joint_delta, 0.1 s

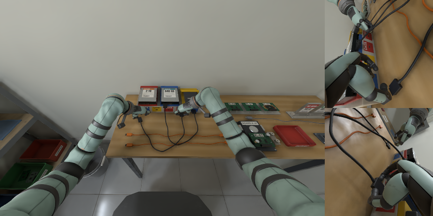R joints 45 23 -15 86 93 -103 -30, 549 -111 848, 20 1 -98, 1 100 1, 11, tips 14 22 91, 15 54 91, 5 38 53. L joints 37 24 -16 106 73 -98 -6, 525 116 865, 27 10 -96, -37 93 -1, 21, tips 13 -16 91, 14 -63 91, 5 -36 63. Torso joints 227. Base. Head 0 40. Camera 154 0 1349, 67 0 -74, 0 -100 0

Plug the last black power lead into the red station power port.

R507499500486503499497489t500503499i501494498m500500501 L508485471527474516466501t500501500i500500500m500500500 B500500500
